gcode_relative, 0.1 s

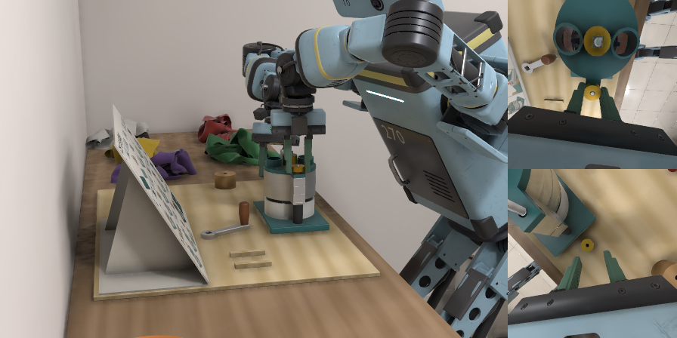R 396 -138 75, 21 27 -94, 78 -63 -1, 41. L 428 95 149, 0 1 -100, -95 31 1, 28. Base. Camera 1024 1486 536, -33 -91 -25, -94 34 -1

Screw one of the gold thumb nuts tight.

T2 G91 G1 X0.0 Y0.0 Z0.0 A0.0 B0.0 C0.0 S15.9
